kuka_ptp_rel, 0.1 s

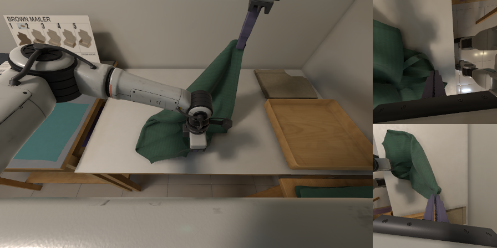R joints 104 25 -81 65 -92 100 -35, 603 -176 1143, 19 0 -98, 95 -25 18, 4. L joints 86 5 -109 95 -95 71 3, 369 -32 844, 0 0 -100, -100 -3 0, 2. Torso joints 404. Base. Head 0 56. Camera 141 0 1361, 56 0 -83, 0 -100 0

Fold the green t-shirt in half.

R: PTP_REL {A1 0.20, A2 0.06, A3 -0.15, A4 0.37, A5 -0.36, A6 -0.05, A7 -0.13}
R: GRIP(0.0)
L: PTP_REL {A1 0.99, A2 0.70, A3 0.79, A4 0.89, A5 0.85, A6 0.80, A7 -0.13}
L: GRIP(0.0)
